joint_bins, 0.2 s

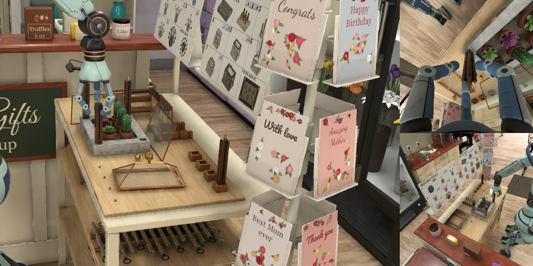R joints -4 -2 129 -7 44 -5, 320 5 1009, 1 -7 -100, 97 23 0, 36, tips 0 -24 146, 23 14 146, -24 12 147. Torso joints 266. Base. Camera 3 -1603 1617, 35 86 -38, 93 -35 7

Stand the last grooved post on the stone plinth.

128 128 128 128 128 128 61 128 128 128 127 127 128 128 128 128 128 128 128 128
